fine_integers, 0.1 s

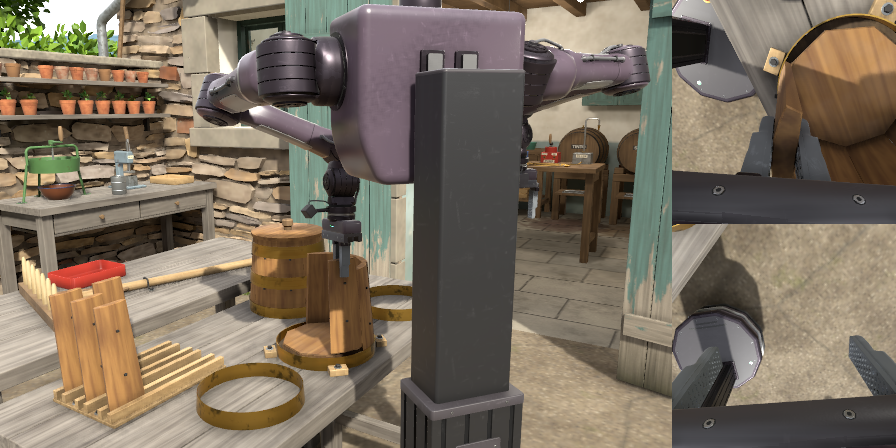R 404 -457 322, 0 1 -100, -5 -100 -1, 110. L 352 40 232, -10 3 -99, 98 16 -9, 16. Base. Camera -846 451 594, 93 -31 -19, -32 -95 -1
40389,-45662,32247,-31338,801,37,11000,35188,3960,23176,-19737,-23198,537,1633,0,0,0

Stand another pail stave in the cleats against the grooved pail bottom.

40379,-45692,32240,-31341,803,39,11000,35189,3850,23020,-19733,-23195,532,30,0,4,1
